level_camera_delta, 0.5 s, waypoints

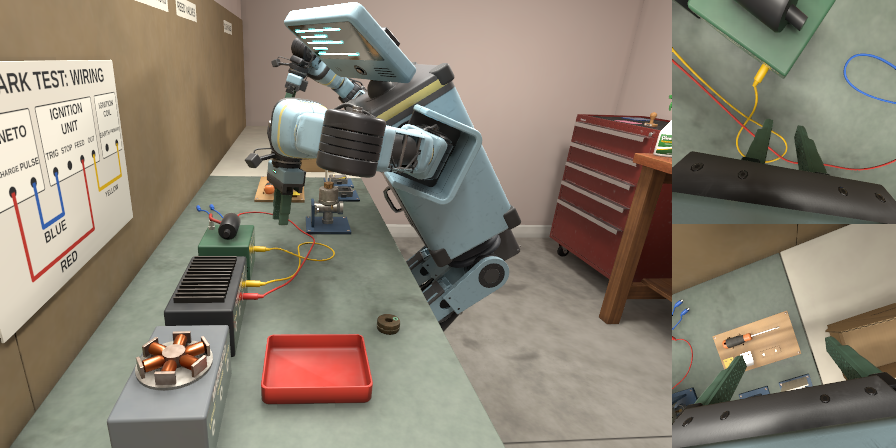R -170 171 1594, -30 95 1, 2 -1 100, 110. L -115 346 950, -10 99 -5, -44 0 90, 32. Base. Camera 436, 1 35 94, 100 -4 0

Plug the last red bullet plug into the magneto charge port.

R500500500500500500500 L388501667500470502500 B500500500
